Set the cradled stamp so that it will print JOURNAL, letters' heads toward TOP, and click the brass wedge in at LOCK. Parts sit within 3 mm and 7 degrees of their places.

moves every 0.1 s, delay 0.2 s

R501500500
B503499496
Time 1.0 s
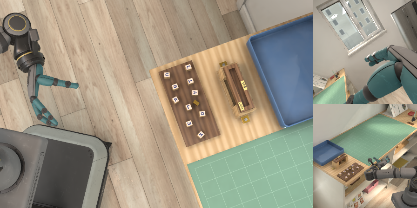C582 R444737283588514455456490411080t513490603i518589604m503590605e362713275

B510498485
B521496470
B531493454
B540490442
B546488432
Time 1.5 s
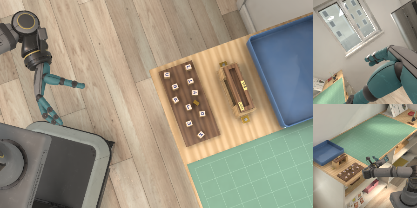C582 R451737284584514448449490414080t513490603i518589604m503590605e368713283

B550487425
B552487422
B551487423
B548488428
B543489436
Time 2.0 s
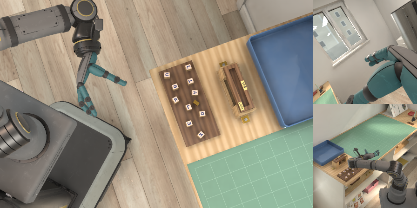C582 R475737287568514428429490430080t513490603i518589604m503590605e394713306

B536492447
B527494460
B516497476
hold
hold
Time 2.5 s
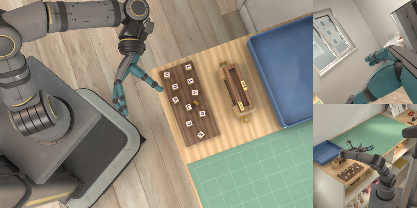C582 R491737285555514418418490443080t513490603i518589604m503590605e414713317

R499499499
hold
hold
hold
hold
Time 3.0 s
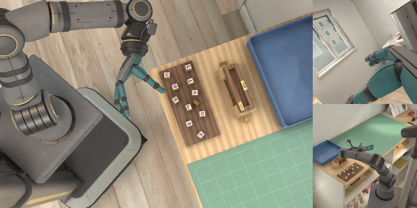C582 R491737284555514418418490443080t513490603i518589604m503590605e415713317

Rm500497500
Ri498500500m500480498
Ri496500500m501457483
Ri496500500m502454463
Ri497500500m501472463
Rm501490478
hold
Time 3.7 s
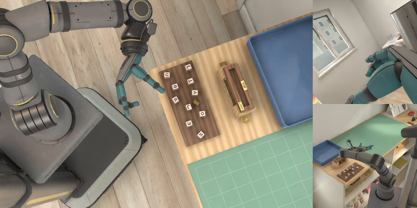C582 R491737284555514418418490443063t513490603i514589604m504541579e414713317

Rm500499496
hold
R502500499500499500500
R506499496501497500500
R513499492503494499500
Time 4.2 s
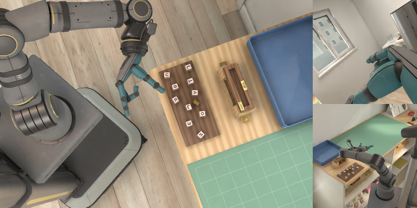C582 R491737284555514418418490443061t513489603i513589604m505537563e414713317

R522498488505489498500e499495491
R531499484507484498500e498493488
R539499480508479498500e498491483
R546502479510475499500e499489478
R553505479511471499500e501488473
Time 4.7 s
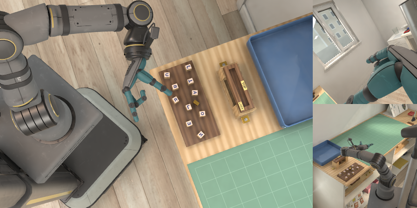C582 R498737280566517427426495433061t513489603i513589604m505537563e414711313

R558511481512467501500e502487470
R560518486513464502500
R559527492515461505500
R555536500516458507500e509490465
R549544508516455509500e512492464
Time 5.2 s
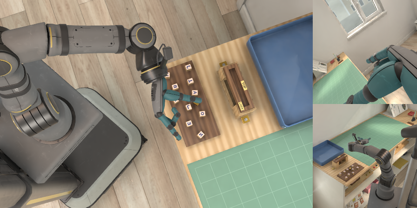C582 R521741274590526464461508408061t513489603i513589604m505537563e416706301

R541550516515453512500e516494463
R533552521511451514500e520496465
R524551523505448516500e524499467
R515547519496445515500e527501469
R507543510487444514500e529503471
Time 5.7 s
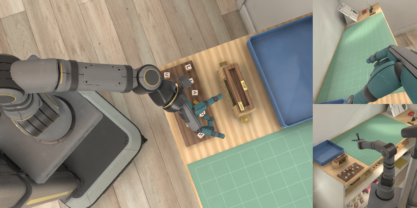C582 R540759280586541529520526406061t513489603i513589604m505537563e423703286

R499540498479445511500e530505475
R492540487475448510500e529507480
R485540479474452509500e527508484
R480538475475456509500e524508488
R477536474478462510500e521507491
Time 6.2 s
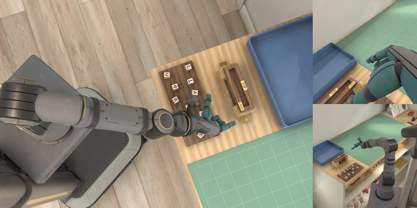C582 R540777282537566566577518439061t513489603i513589604m505537563e435705276

R476531476481468509500e518507494
R479525479486476508500e514506496
R484517484490482506500e510504498
R490510490494490504500
hold
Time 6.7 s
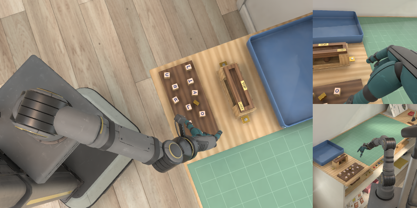C582 R529791272497585553596517478061t513489603i513589604m505537563e442708273

hold
hold
hold
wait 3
R501499501
hold
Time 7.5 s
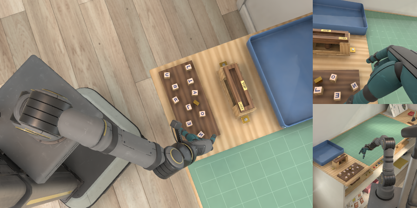C582 R527793270492587549597519483061t513489603i513589604m505537563e442708273

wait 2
R499497508t500504501i500496501
R497496516500501500500t500510501i500491501
R494502527500510498500t500512501i500487501
R491511534500522496500t500513500i500487500
R490519536499532495500t500511500i500487500
R489521534498538494500t500512500i500487500
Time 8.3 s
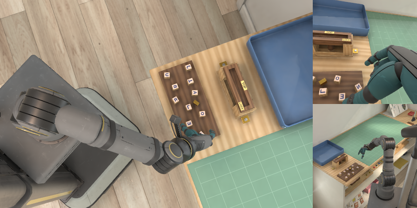C582 R527792274494587549596518481047t513498605i513579605m505537563e440707275

R490522529498538494500t500504500i500496500
R491522525497537493500t500509499i500493499m500500499
R493524521496537494500t499500500i500498500
R493528520495538495500t500503500i500497500
R494531517495536496500i500500501
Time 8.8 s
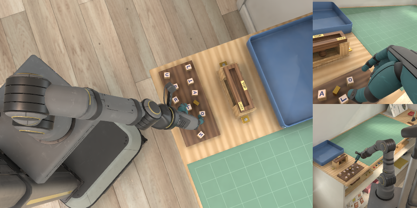C582 R524801288528586542573509433023t513514604i513563605m505537562e435705283

R495534514495532496500t501513498i501488498m500500499
R497531509496522497500t500502500i500499500m500500501
R499527505498513498500t500505499i500495499m500500501
R500517502499505499500t499497501i499505501
hold
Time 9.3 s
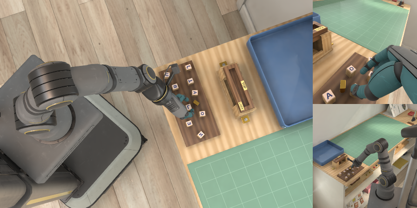C582 R522814294547586520537501407015t513520604i513558605m505537562e449711290

Rt500498501
Rt500499500i500501500
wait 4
R500500499
hold
hold
hold
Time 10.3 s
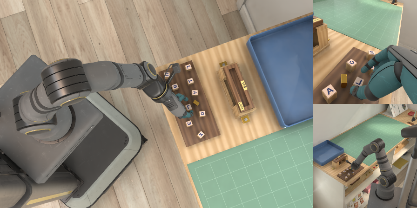C582 R522817294547586518535500406019t512517604i513561605m505537563e451712290

R501506500t500503500i500497500
R501511499t500505500i500495500
R501514499t500505500i500495500
R500511500t500505500i500495500
R500507500t500504500i500495500
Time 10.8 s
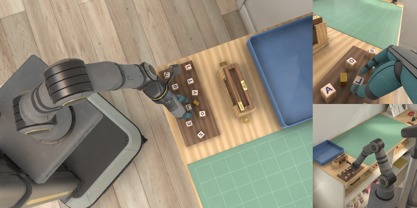C582 R522820293547586518535500406014t513521604i513558605m505537563e452713291

Rt500504500i500495500
Rt500504500i500494500
Rt500501499i500497499
Rt501506498i501494498m500500499
R500499501t501510497i502491496m500500497
R501491501t501511497i502490497
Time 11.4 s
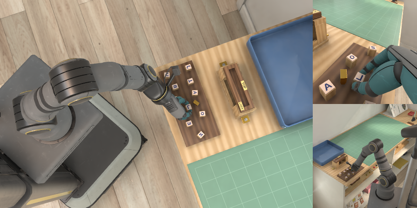C582 R522822293548586518535500406007t513524605i513552606m505537563e455715291

R503480503t501511497i501490497m500500497
R513466509m500500497
R523458517500497500500
R533459524500485500500m500500497
R538466526500471500500
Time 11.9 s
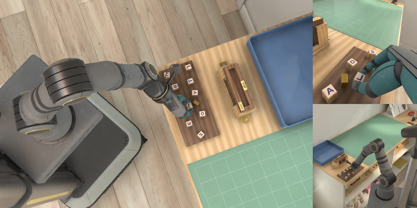C582 R524815295548586518535500406006t513525604i513551605m505537558e449712290

R537475524500459500500
R533482520500453500500m500500498
R526488516500455500500
R520492512500460500500
R516495509500466501500m500501498
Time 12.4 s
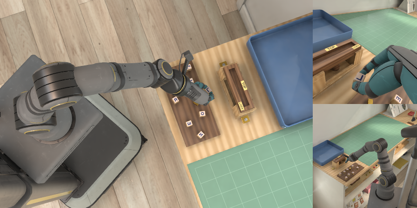C582 R538803305535586537573500431006t513525604i513551605m505537555e447710286

R515496509500468501500
R518495511501465501500
R521493514501460500500
R525491515501457500500
R527491516501457499500
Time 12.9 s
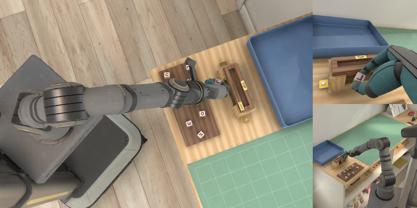C582 R545801310511587548597501476006t513525604i513551605m505538553e455715272

R525494516501463500500
R522498514501471500500
R517501512501481500500
R512504509501489500500
R507503505
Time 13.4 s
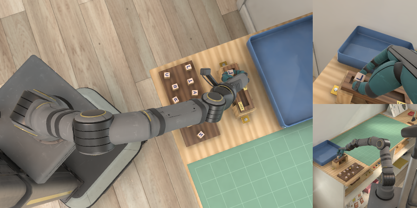C582 R554798316485586548596501528006t513525604i513551605m505538553e468729266

R503502503
hold
hold
hold
R501503502499501498500
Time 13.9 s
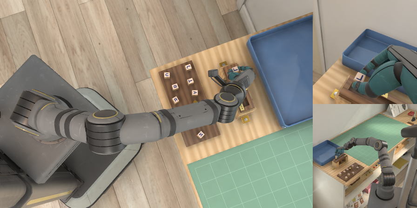C582 R556799318482586548594501535006t513525604i513551605m505538553e470732266

R501506503
R501510503
R500511502
R500511501500500499500
R500509501
R500508501
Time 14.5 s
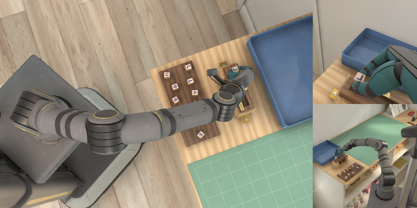C582 R557802319484587547594499534006t513525604i513551605m505538553e471733266

R500507501
R499506501
R500505502
R500504502
R500502502
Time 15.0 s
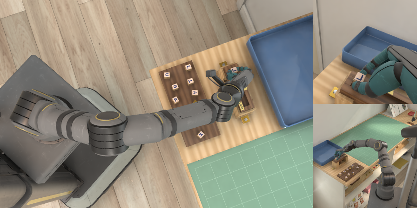C582 R557805319484587547594498534007t513525604i513551605m505538553e472734265

Rt500510497
hold
R500500501
hold
hold
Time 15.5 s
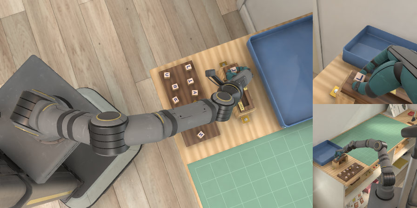C582 R556806319484587547594498534007t513525604i513551605m505538553e472735266

Rt500506499i501495499
R500501501t501500500i500499500
Rt500499500i500501500
Rt500498500i500502500
Rt500498500i500502500
R500499500t500497500i500503500
R499491500t500492500i500507500m500498503
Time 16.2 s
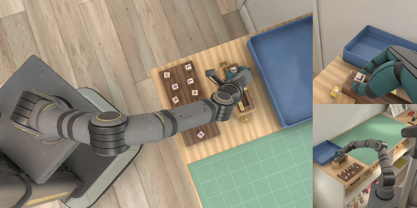C582 R556806320484587547594498534010t513523604i513553606m505538553e472735266

R496482498t500491500i500507500m500499503
R485477492500503500500t500496500m500499506
R472479485500506500500t499500500m500499506
R459490478500510501500t500502500m500500505
R452502475500514502500m500500503
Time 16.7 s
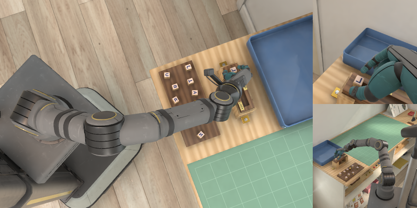C582 R553800317486587548595498531020t513516604i513561606m505536559e467729264

R449516473501517502500t500501500
R449527473501519502500m500500501
R456538477501517502500
R466543483501514501500
R480540491500509501500
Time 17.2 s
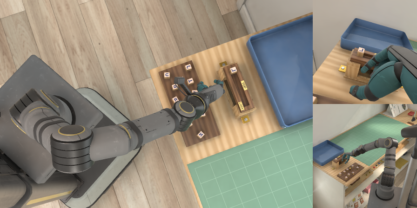C582 R533806307496586551600500508018t513518604i513561606m505536562e452721253

R491531496
R497518500
hold
R500503501
hold
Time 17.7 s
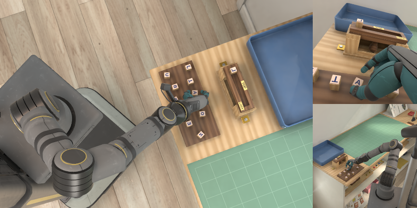C582 R528818305499586551600500500018t513518604i513561606m505536562e453729244

hold
hold
R501504500t500504500i500494500
R501509500
R501512500t500504500i500494499
R500510500t500504500i500494500
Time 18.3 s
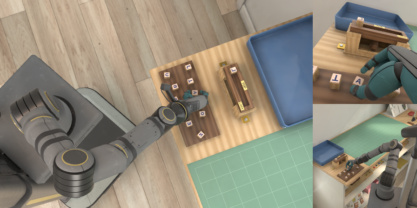C582 R528820305499586551600500501014t513520604i513557606m505536562e454730243

R500506500t500504500i500495500
Rt500504500i500495500
Rt500501500i500497500
Rt500503499i501495498
Rt500507498i501491497m500500498
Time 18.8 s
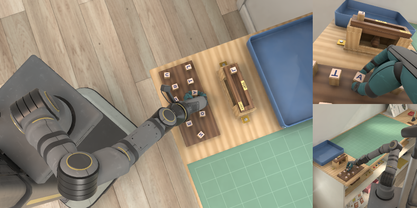C582 R528822304499586551600500501007t513524605i513552606m505536562e455732242

R501499501t501511497i502489496m500500497
R501491501
R503481501500499500500m500500497
R512466504500494500500
R525456508500489500500m500500497
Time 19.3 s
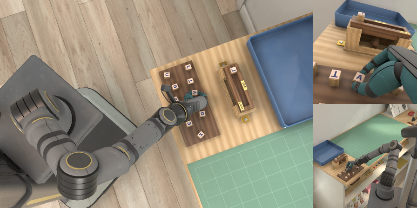C582 R528820305499586551600500501006t513524604i514550605m505536559e454730243

R538454514500484500500
R546459517500481500500
R549468518500481500500m500500498
R548476517500483500500
R543483515500487500500
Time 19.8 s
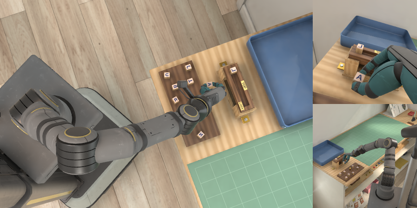C582 R542803309488586550598500522006t513524604i514550605m505537556e459723258

R537488513500491500500m500501498
R528495510500495499500
R520500507
R511502504
hold
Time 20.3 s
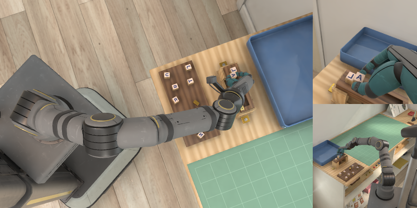C582 R557799314482586548594501535007t513524604i514550605m505538553e470732265

hold
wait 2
R501502501499502501500
R502505502499503501500
R502509503
R501511502
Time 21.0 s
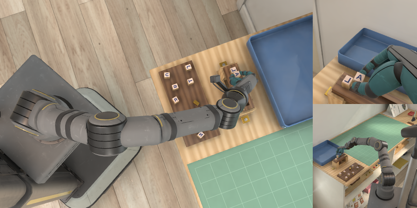C582 R558800314482586548594501534007t513524604i514550605m505538553e471733266

R500511501
R500509501
R500507501
R500507501
R500506502
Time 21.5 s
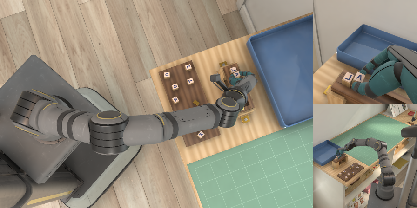C582 R558804315483586548595501532007t513524604i514550605m505538553e472735266

R499505502
hold
R500502502
hold
hold
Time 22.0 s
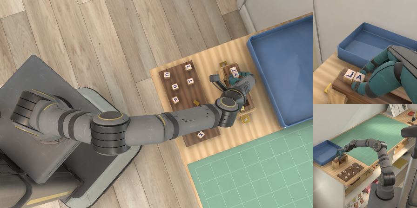C582 R558806315483586548595501532007t513524604i514550605m505538553e472736266

hold
Rt501508498i501493498
R500501501t500503499i500498499
Rt500499500i500501500
Rt500499500i500501500
Rt500498500i500502500
R500499500t500498500i500502500
R499492499t500494500i500508500m500500501
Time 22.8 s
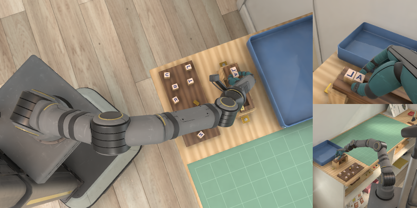C582 R558806316483586548595501532009t513522604i514552605m505538553e473736266

R498485496t499492500i499510500m500499505
R490481483500498500500t499496500i499507500m500500505
R482483467500495500500t499500500m500500505
R473492452500490500500m500500505
R469501443500484500500t500501500
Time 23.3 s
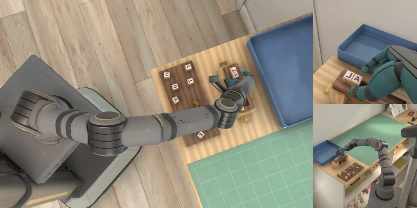C582 R556801311482586547594501534020t513516604i513561605m505537558e469732263

R467511440501479500500
R467517439501476501500m500500501
R468523440501477501500
R469527443501478501500
R473530451501483500500
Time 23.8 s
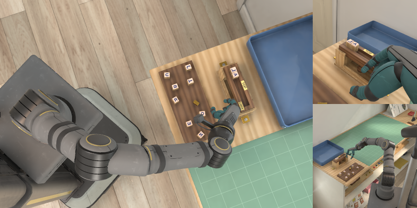C582 R543804290472586542584500555019t512517604i513561605m505537562e465733252

R478531461500487500500
R485528475
R492523487
R497514495
R499507499
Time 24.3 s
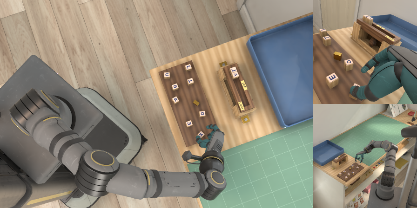C582 R533817272464586536571500571019t512517604i513561605m505537562e464743243

hold
hold
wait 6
R500505501t500505500i500496500
R500509501500499500500
R500512501i500495500
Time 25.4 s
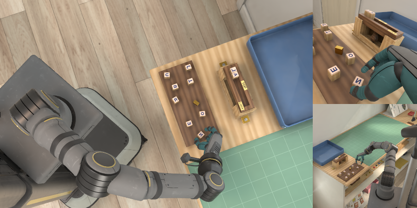C582 R533819271463586536571500571018t513518604i513561605m505537562e464744243

R501509501t500504500i500495500
R500506501t500504500i500495500
Ri500495500
R500501501t500503500i500495500
Rt500501500i500499500
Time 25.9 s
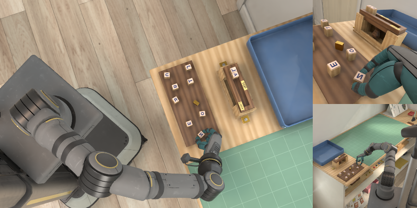C582 R533822271463586536570500571008t513524604i513553605m505537562e465746242

Rt500504499i501495498
R500498501t501509498i502491497m500500497
R501490502t501510497i502490497
R502479505500501500500t501510497i501491497
R510466515500505500500t501511497i501490497m500500497
R518458528500510500500
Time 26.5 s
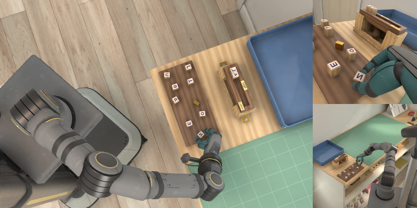C582 R533821272463586536570500571006t513526604i514552605m506537559e465745243

R528457543500516500500m500500497
R535462554500521500500
R539469561500524500500m500500498
R540475563500525500500
R538481560500521500500m500500498
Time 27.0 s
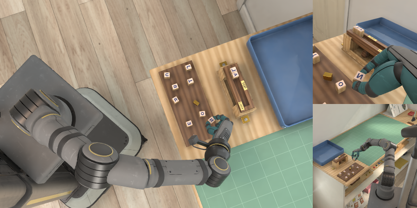C582 R543805286470586542582501557006t513526604i513552605m506537556e465735251

R535486554501516499500
R527494542500510499500
R519500529m500501499
R511502516
hold
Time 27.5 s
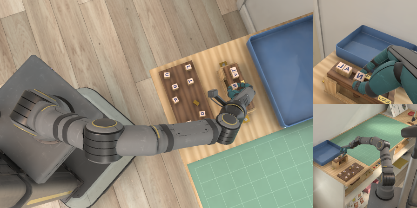C582 R557799307481586548593501536006t513526604i513552605m506537554e469733262

hold
R500500501
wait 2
R500503500
R500506501
R500510501
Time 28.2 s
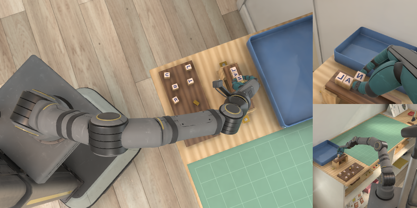C582 R559800311482586548594500535006t513526604i513552605m506538553e471734265

R500511502
R500511502
R500509501
R500507501
R500506501
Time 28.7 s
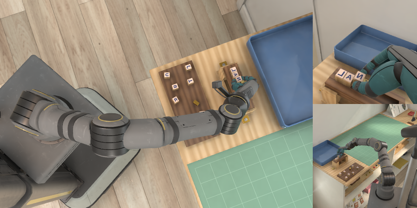C582 R559803311482586548594500535006t513526604i513552605m506538553e472736265

R499506501
R499505502
hold
R500502502
hold
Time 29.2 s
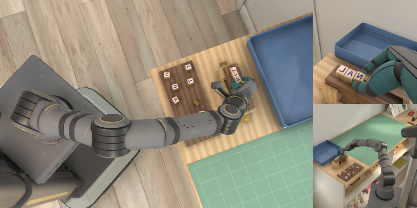C582 R559806312482586548594500535006t513526604i513552605m506538553e473737264

R500501501
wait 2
R500501501t500505499i501495499
Rt500499500i500499500
Ri500501500
Rt500498500i500501500
Rt500498500i500502500
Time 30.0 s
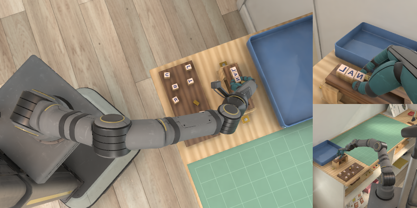C582 R559806312482586548594500535008t513525604i513552606m506538553e473737264

R499500501t500497500i500503500
R498493500t500492500i500509500m500499503
R495485499500499500500t499491500i499510500m500500505
R482481496500492499500t500495500i500506500m500500505
R468482492500483500500t500499500i500501500m500500505
R459491489500470500500t500501500m500499504e492500480
